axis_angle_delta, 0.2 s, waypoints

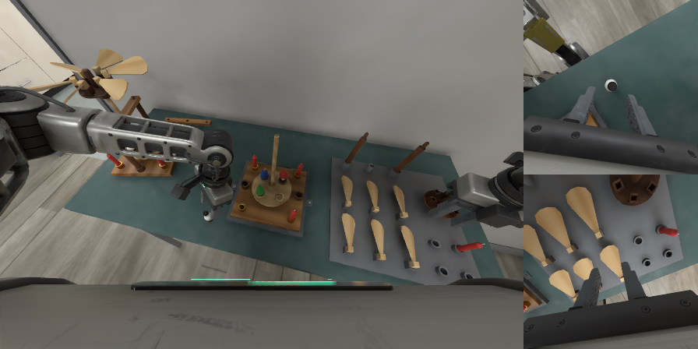R 245 -420 948, 0 0 -100, -45 -89 0, 34. L 300 146 876, -20 28 -94, 82 57 0, 48. Base. Head 0 57. Camera 110 0 1334, 55 0 -84, 0 -100 0

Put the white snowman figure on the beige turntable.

right position: -2.0 -5.0 -0.7; rotation: -0.10 0.09 -0.99 1.0
left position: 0.0 0.0 0.0
base: 0.0 0.0 0.0
